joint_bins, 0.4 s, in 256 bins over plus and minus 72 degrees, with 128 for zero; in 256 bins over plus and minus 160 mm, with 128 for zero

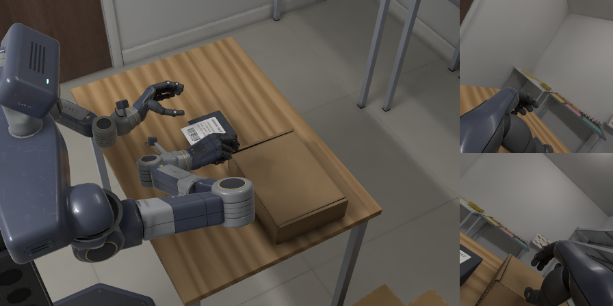R joints 5 83 -118 107 -2 -101 116, 508 21 143, 71 1 -71, 71 1 71, 37, tips 15 21 124, 23 73 125, 6 73 125, -10 40 66, -21 39 59. L joints 89 56 -133 129 -53 -70 166, 466 235 183, 91 -35 -21, -39 -89 -23, 70, tips 15 -4 125, 21 -89 126, 4 -89 126, -13 -89 122, -28 -91 108. Torso joints 555. Base. Camera -4 -954 1380, 31 59 -75, 88 -47 0

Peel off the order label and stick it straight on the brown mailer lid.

129 128 128 128 128 129 128 99 128 128 128 128 128 128 128 128 128 128 128 128 128 128 128 127 127 129 128 128 128 127 185 128 128 128 128 128 128 128 128 128 128 128 128 128 128 128 128 97 210 126
